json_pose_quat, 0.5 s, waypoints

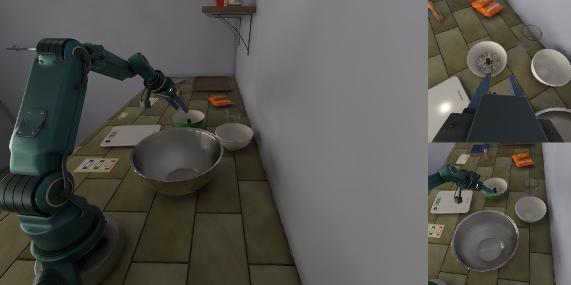R 426 229 1031, 60 14 -78, 22 -98 -1, 40. Camera 62 -336 1306, 58 60 -55, 72 -69 0
{"arm": {"position": [0.426, 0.229, 1.031], "rotation": [0.039, -0.939, -0.102, -0.326], "gripper": 0.040}}

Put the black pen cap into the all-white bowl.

{"arm": {"position": [0.490, 0.292, 0.975], "rotation": [0.055, -0.906, -0.121, -0.401]}}
